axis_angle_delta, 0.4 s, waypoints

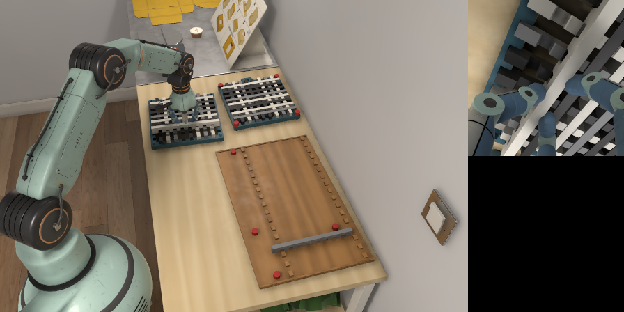R 47 -623 54, -1 0 -100, 66 -75 0, 27, tips 0 -9 147, 24 14 147, -23 15 147. Base. Camera -702 254 1073, 37 -59 -72, -85 -53 0

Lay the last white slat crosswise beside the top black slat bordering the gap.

position: 0.0 0.0 -0.9; rotation: -0.80 -0.03 0.60 0.1; gripper: 1.2; thumb: 0.0 0.9 -0.5; index: -0.4 -0.6 -0.2; middle: 0.4 -0.7 -0.2
base: 0.0 0.0 0.0
